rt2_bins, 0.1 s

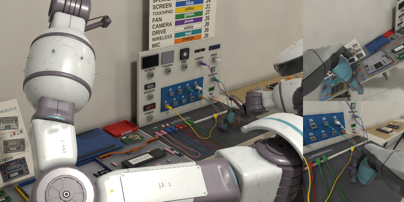R 824 -464 8, 40 35 -85, 63 -78 -2, 0, tips 24 43 133, 27 69 135, 9 54 85. L 608 460 483, 0 0 -100, -100 0 0, 119, tips 21 14 152, 30 -130 154, 6 -130 154. Base. Camera -397 959 887, 72 -58 -38, -63 -78 1

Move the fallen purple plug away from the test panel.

0 134 133 130 128 129 131 254 128 128 128 128 128 128 128 128 127 128 128 128 128 128 128 0 128 128 128 128 128 128 128 128 128 128 128 128
